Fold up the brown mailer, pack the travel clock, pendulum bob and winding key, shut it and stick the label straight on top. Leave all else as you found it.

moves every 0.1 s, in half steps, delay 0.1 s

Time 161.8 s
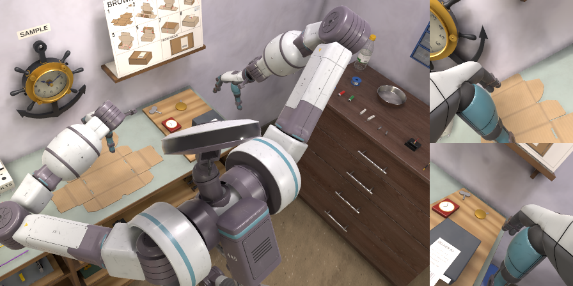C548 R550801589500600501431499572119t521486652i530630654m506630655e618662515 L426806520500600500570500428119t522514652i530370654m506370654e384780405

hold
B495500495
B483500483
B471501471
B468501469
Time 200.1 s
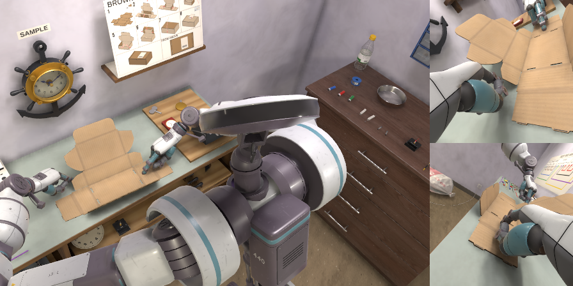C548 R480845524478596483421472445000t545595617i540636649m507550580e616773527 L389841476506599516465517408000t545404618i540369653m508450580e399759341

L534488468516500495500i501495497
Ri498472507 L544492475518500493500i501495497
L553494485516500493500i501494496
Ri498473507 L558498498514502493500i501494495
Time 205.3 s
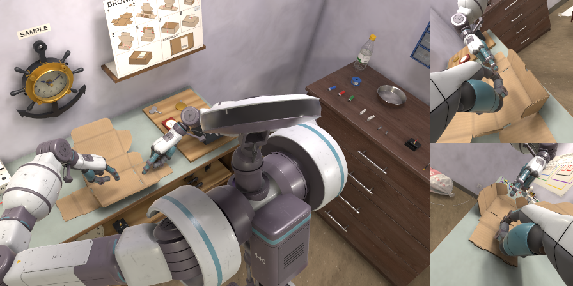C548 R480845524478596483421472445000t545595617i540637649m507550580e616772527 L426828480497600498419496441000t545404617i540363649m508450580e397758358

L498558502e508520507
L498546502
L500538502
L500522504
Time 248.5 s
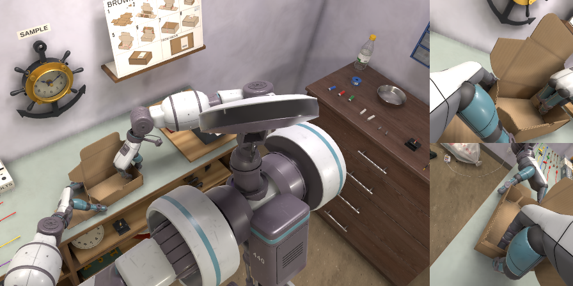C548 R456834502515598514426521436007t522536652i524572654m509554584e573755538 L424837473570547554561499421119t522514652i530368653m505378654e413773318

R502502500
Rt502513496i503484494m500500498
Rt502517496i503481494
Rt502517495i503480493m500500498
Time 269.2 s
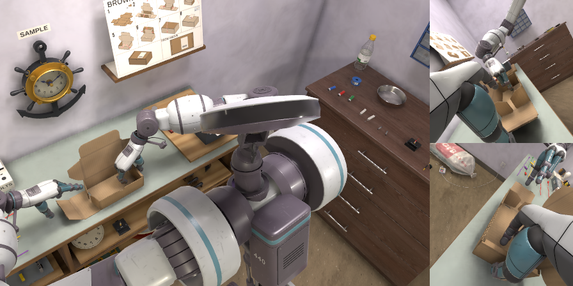C548 R455836500506600504425507434026t521525653i523587653m509555578e577759536 L404823456537587532434549443083t522512652i522372653m509446593e405766328

L539542541491500509500
L540524539e499510522
L532512530498500502500
L525506524
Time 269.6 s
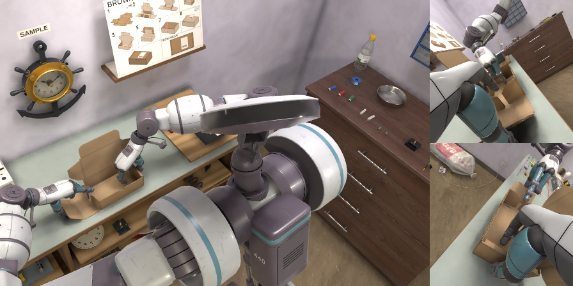C548 R455836500506600504425507434026t522525653i523587653m509555578e577759536 L412832463531591527431541440077t521509653i521377654m509446593e406769333

L523504524502500498500
L519502521504500496500t500497501
L517498519504500494500
L509486513505500492500t500497501
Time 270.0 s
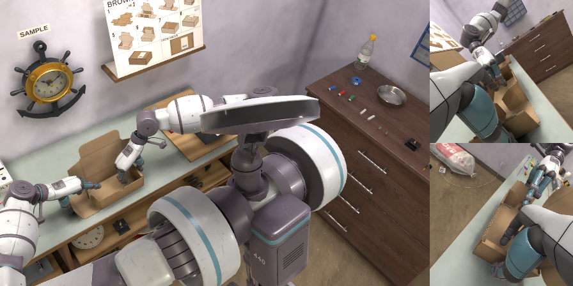C548 R455836500506600504425507434026t521525653i523587653m509555578e578760536 L417832467531591527431541441077t521509653i521377655m509445593e406771335

L505474508509500491500
L505464508513500485500t500493502
L507458511515500481500t500491502
L511460515517500479500t500489503e510516499
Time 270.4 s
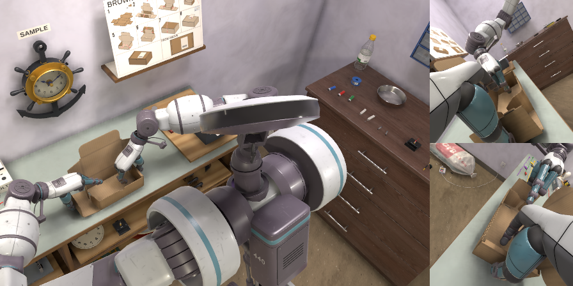C548 R455836500506600504425507434026t522525653i523587653m509555578e578760536 L419826469537587532434549443082t521513652i521377655m509445593e407772335

L517466519520500477500t500487503e514522503
L523476524520500477500t500486503
L528488528517500479500t500484503
L534504532515502481500t500484503
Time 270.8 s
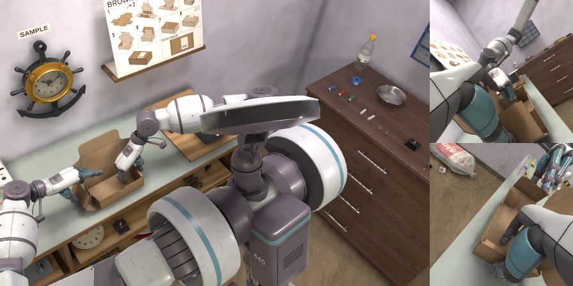C548 R455836500506600505425507434026t521525653i523587653m509555578e577759536 L422817471547578542442563449081t521513652i521377655m509445593e409775334

L530508532513502485500
L515502519509500491500
Lt500498501
hold
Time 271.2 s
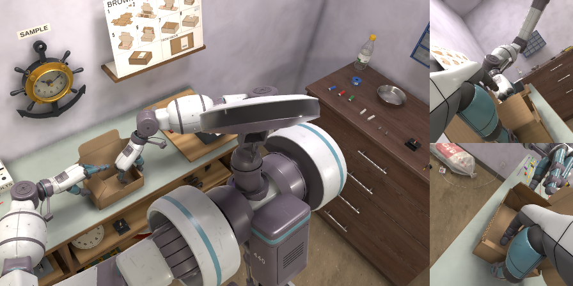C548 R455836500506600504425507434026t522525653i523587653m509555578e578759536 L428816476554570547447571454071t522503654i521377655m509445593e412781338

Lt500497501
Rt501517498 L498504504t500501500i500502500
R506534500 L483500489498500502500t500503499i500506500
L462494471491500507500t500503499i500508500e481466479
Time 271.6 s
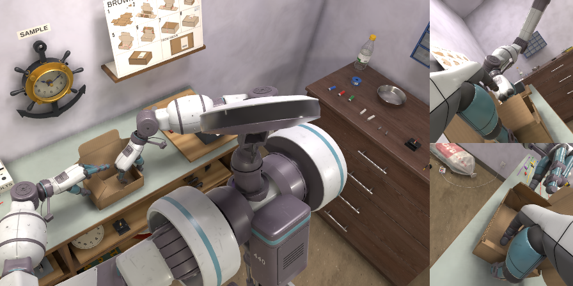C548 R455836500506600504425507434026t521525653i523587653m509555578e578759536 L428816476554570547447571454072t521504654i521377655m509445593e412781337

L435486452487500515500t500503499i500509500e470440466
Rt501514498i501493500 L420482437483500521500i500510500e467428458
Rt501513498i501494500 L415488428476500525500i500511500e469426458
Rt500512498i500495500 L415494428474500526500i500511500e472428462
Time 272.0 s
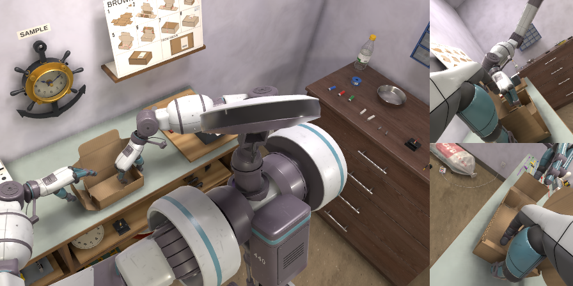C548 R455836500506600504425507434025t521525654i523587653m509555578e577759536 L416813466546579541440561448070t521508653i521389655m509445593e407770331

Rt500511498i500496500 L416506432474500528500i500511500e478436470
L428522439474502526500i500511500e485452479
Ri500497500 L458544467483500515500i501511500e494484496
Ri500496500 L490558497496500504500t500489501i501507499m500500499
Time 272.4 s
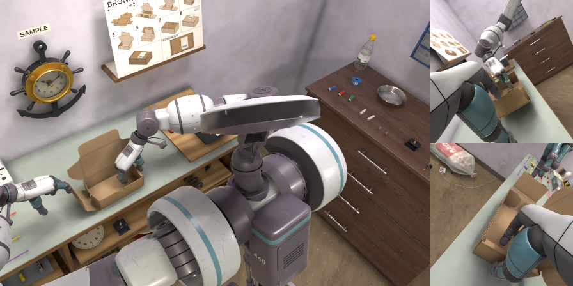C548 R455836500506600504425507434026t521525653i523587653m509555578e577759536 L399815451529592525430538439063t521508653i521403655m509445593e403757324

Rt501513498i501495500 L521550523507500492500t500498500i500501500m499500500
L536530538513500485500t500496500i500501500
Rt501514498i501494500 L543520543517500481500t500497499m500500501
L545518545517500481500t500492500
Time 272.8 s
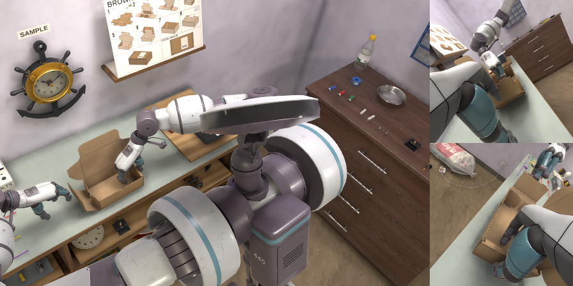C548 R455836500506600504425507434026t521525653i523587653m509555578e577759536 L401823453532591528432542440056t521503653i522408655m508446592e404763327

L545516545515500483500t500490500e517540523
L545512545511500487500t500489500
L545510543509500489500t500489500
L545512543507500492500t500489500
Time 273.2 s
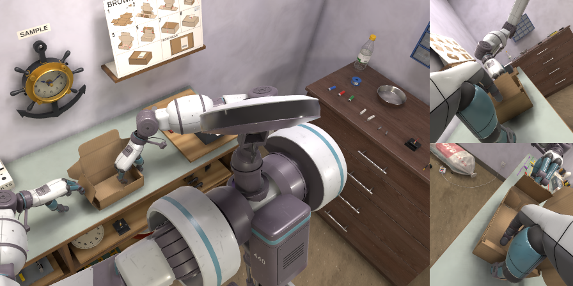C548 R455836500506600505425507434026t522525653i523587653m509555578e577759536 L412825463543583537438556446044t521493653i522410655m509446593e408772332

L543514543t500489500
L543516543498500502500t500488500
L536516534491500511500t501496499i501506499m500500499e491496517
L523514524485500517500m500500497e481478513
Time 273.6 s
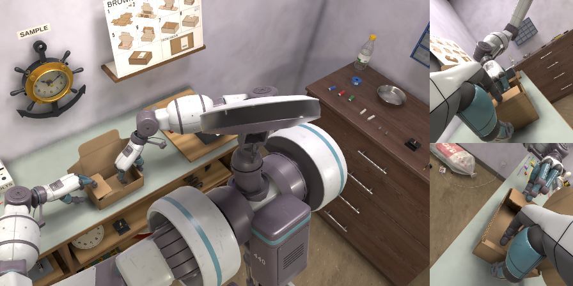C548 R455836500506600505425507434026t521525653i523587653m509555578e577759536 L421827471545580539439560447031t521479653i522410654m509446593e410778337

L507508512489498513500t500499499i501508499
Lt500498500m500500497
L498506502498500500500t500497500i500504500
Li500504500
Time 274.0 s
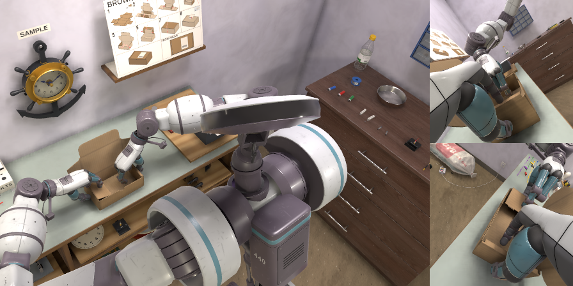C548 R455836500506600504425507434026t521525653i523587653m509555578e577759536 L425829474538586534435551443025t522476652i523417653m509446590e408775338

Lt500498501i499491502m500500503
Lt499500501i499494501m500500504
L500506504491500507500t499497501i499496501
L504510504483500519500t500496499i501505499
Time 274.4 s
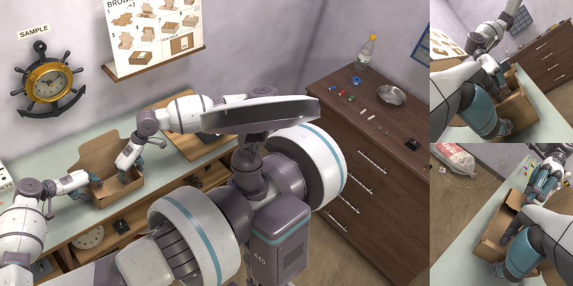C548 R455836500506600504425507434026t521525653i523587653m509555578e577759536 L425829474538586533435550443025t522475653i522412655m509446592e408775338

L506512506476500527500t500494499i501509499m500500498
L505516508474500530500t500494499m500500497
L503516508472500532500m500500497
L504516506470500532500t500495500m500500498
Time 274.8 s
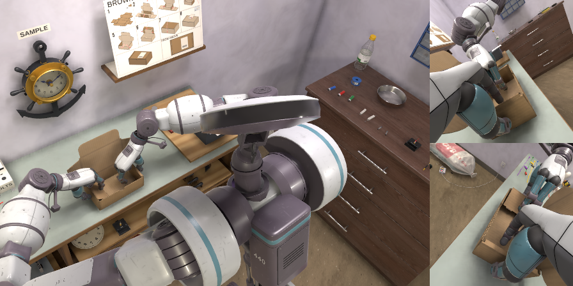C548 R455836500506600504425507434026t522525653i523587653m509555578e577759536 L425831474522596520428530437018t521471653i523418654m509446591e404769342

L502516506472500530500t501494499i500503499m500500498e479470543
L502514506474500528500t501494499i500505499m500500498
L500512504476500527500t501493499i501505499m500500498
L500512504478500523500t501494499i501505499m500500498
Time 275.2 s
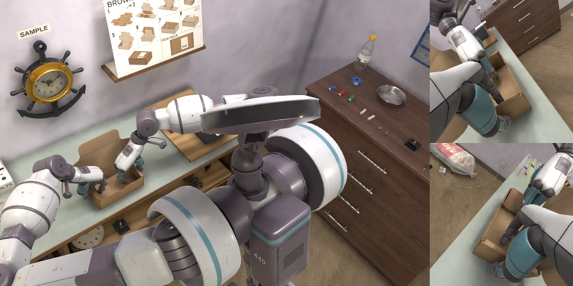C548 R455836500506600504425507434026t522525653i523587653m509555578e577759536 L425834474500600500425500434012t522466652i523422653m509446588e400763350

L498510504483500517500t501493499i501506499
L496510502487500513500t501492498i501507499m500500498
L494508500t501491498i501507499
L494506498t501491498i501508498
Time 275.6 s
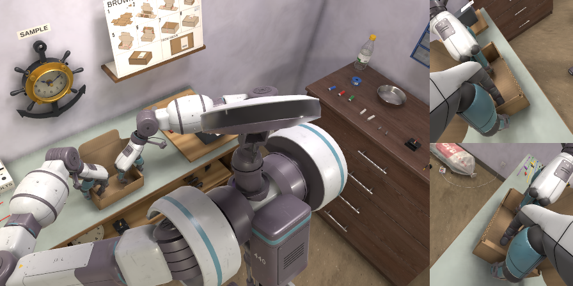C548 R455836500506600504425507434026t521525653i523587653m509555578e577759536 L425835474486598488426481435008t522464652i524424653m509446586e398761357

L492506497t501490498i501510498m500500499
Lt501490498i501511497
Lt501489497i502513496m500500498
Lt501488497i502515496
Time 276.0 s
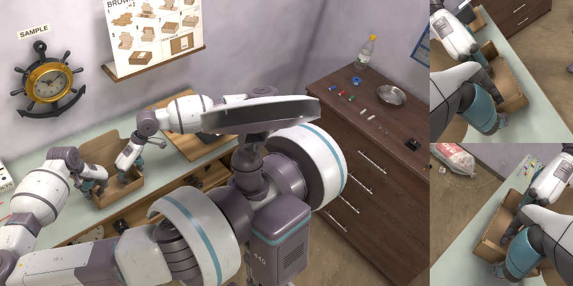C548 R455836500506600504425507434026t521525653i523587653m509555578e577759536 L424835473485598487426480436005t522461652i524425654m509446585e398761357

Lt502487497
Lt502486496i503516495m500499499
L496506500t502485496i503518494m500499499
Lt502484495i503519493m500499498
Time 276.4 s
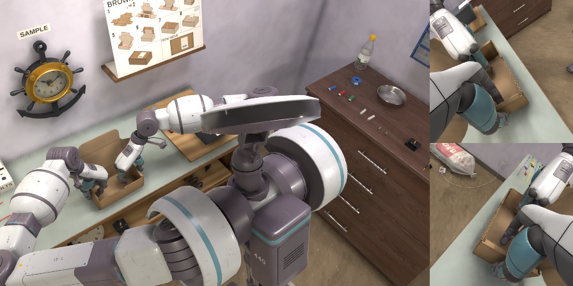C548 R455836500506600504425507434026t521525653i523587653m509555578e577759536 L424835473485598487426480436004t522460652i524426654m509445583e398761357

hold
L496504500502500496500t502482495i503521493
L494500498511500487500
L492498495520500477500t503481494i504522492m500500498
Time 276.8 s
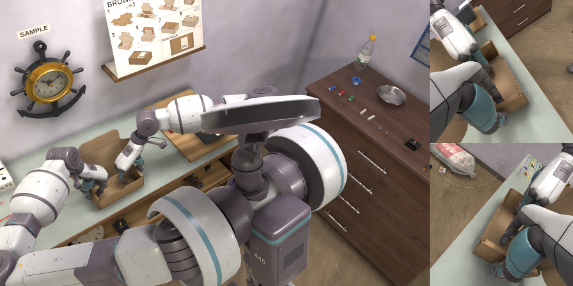C548 R455836500506600504425507434026t522525653i523587653m509555578e577759536 L424835473486598488426481435003t522459652i524426654m509444581e398761356

L490498495524500473500t503480494i504523491
L490500495524502473500
L492504497524502472500
L494508498522500475500e512516469
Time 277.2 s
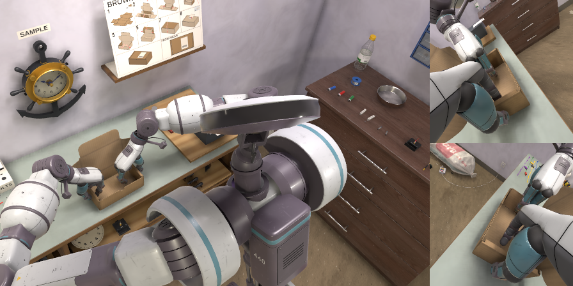C548 R455836500506600504425507434026t522525653i523587653m509555578e577759536 L423834472503600503424504435001t522457652i524427655m509444579e400763347

L496512500513498485500
L498520502
L498526504
L498534504
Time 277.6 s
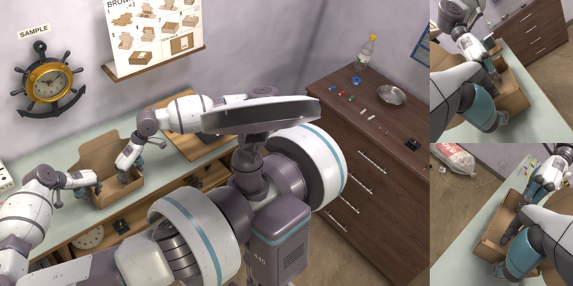C548 R455836500506600505425507434026t521525653i523587653m509555578e577759536 L423834472513598513426519435001t522457652i524427655m509444579e402765343

L498540502
Rt501512498i501495500 L498546502
L498552502
L498554502
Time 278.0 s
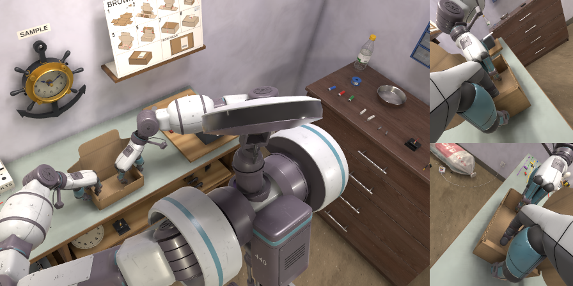C548 R455836500505600505425507435026t521525653i522587653m509555578e577759536 L423835472513598513426518436001t522457652i524428654m509442577e402766343

L498556502
hold
hold
hold
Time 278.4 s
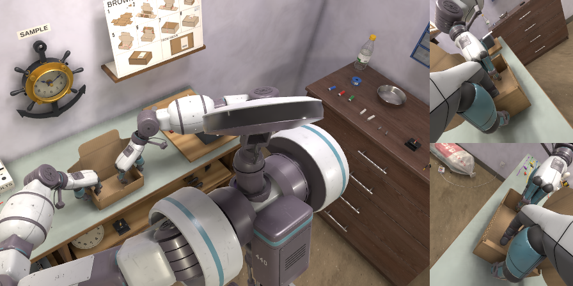C548 R455836500505600505424507435025t521525653i522587653m509555578e577760536 L423835473511598513425517436000t523458652i525432653m509442577e402766344

hold
hold
hold
hold
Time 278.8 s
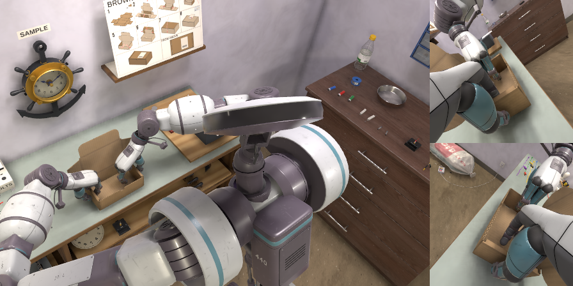C548 R455836500505600505424507435025t521525653i522587653m509555578e578760536 L423835473511599513425517436000t523458652i525434653m509442577e402766344

hold
hold
hold
hold
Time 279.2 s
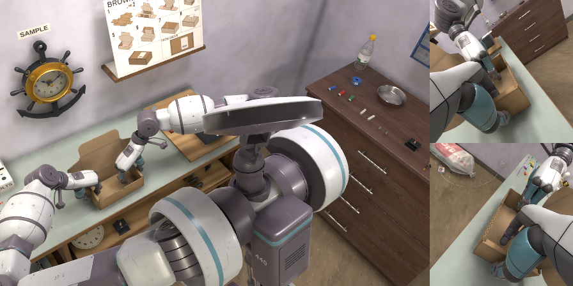C548 R455836500505600505424507435025t521525653i522587653m509555578e578760536 L423835473511599513425517436000t523458652i525434653m509442577e402766344

hold
hold
hold
hold
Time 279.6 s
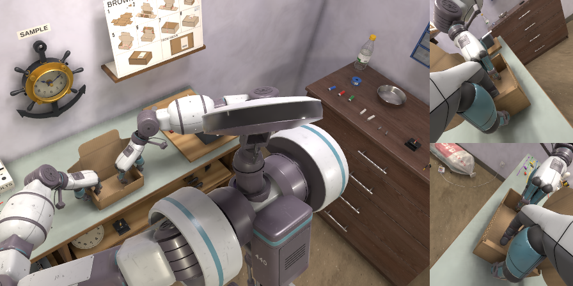C548 R455836500505600505424507435025t521525653i522587653m509555578e578760536 L423835473511599513425517436000t523458652i525434653m509442577e402766343

hold
R504536500t501511498i500496500
R504532500 L498546500
R504520500 L498542500
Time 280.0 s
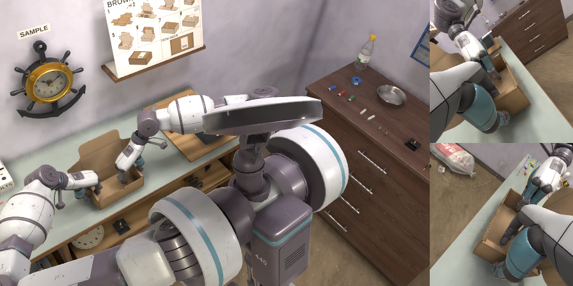C548 R455836500505600505425507435025t521526653i522587653m509555578e577760536 L423835473511599514425517436000t523458652i525434653m509442578e402766343

R502508500 L498536500
R500494500 L498530500
R498472502t501508499i500497500 L498524500
R496444500t502504500i500501501 L498520502
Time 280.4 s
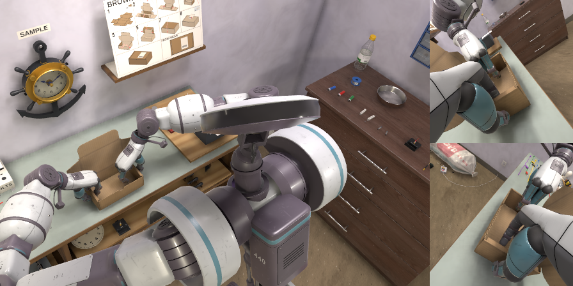C548 R456835500507600505425509434020t521529653i523585653m509555578e578759537 L423835472511599513425517436000t523458652i525434653m509442577e402766343

R500428504498502498500t501496501i499505502m500499509e503460514 L500518502
R511426517494510498500t500495501i499505501m500499516 L504518502
R524442526490516497500m500500513
R519474517492512497500t500498500m500500503
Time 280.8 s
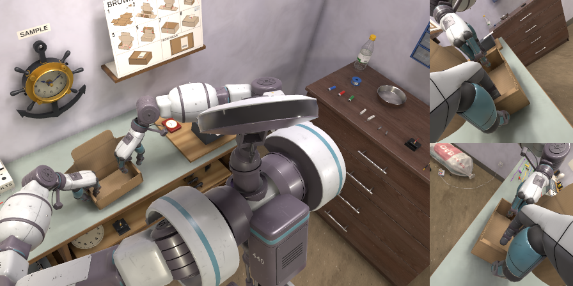C548 R457819502508600504422509438024t521527654i522589655m509554590e579752540 L422835472513598513426519435000t523457652i525434653m509444577e402766343

Rm500500501
hold
L502518500
R500508500
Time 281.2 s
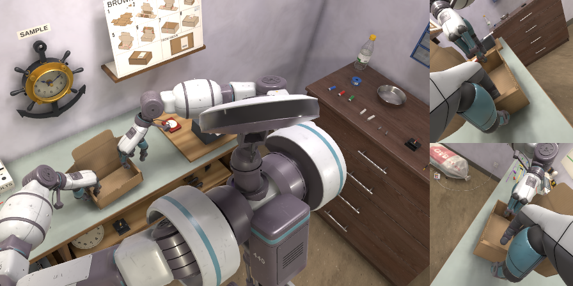C548 R459816503509600501420508440026t521526653i522590655m509554593e583750540 L423835473513598513426519435000t523457652i525433653m509444577e402766343

hold
R500500502 L500500502500500500500
hold
R498502500
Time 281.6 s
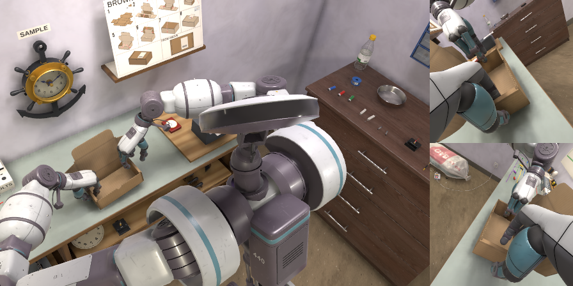C548 R459816504509600501420508440026t521526653i522590655m509554593e583750540 L423835473513598514426518435000t523457652i525433653m509444578e402766343

hold
hold
R535498518490520501500 L504514496498502498500
R566496538480538503500 L508522495496502498500
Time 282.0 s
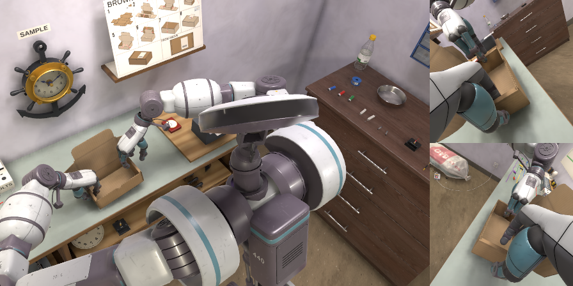C548 R459816504509600500420507441026t521526653i522590655m509554593e583750541 L423835473513598513426519436000t523457652i525433653m509444578e402766343

R569498549472546504500 L508518495
R553504544466546504500i501495500e597508490
R535510540466548504500i501484499 Lt501483494
R524512538466548504500i500475498
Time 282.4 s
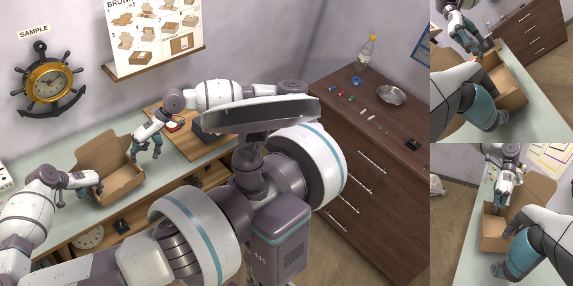C548 R471815510503597477405495469036t521526653i523611656m509554593e603751539 L425835473513598512425518436000t523454652i525430654m509443578e402767344

R522514534466548506500i500468497
R522512535465550508500i499462496 L489520487m500502500
R522514535465550510500i499458495
R522514537465552510500i498456493
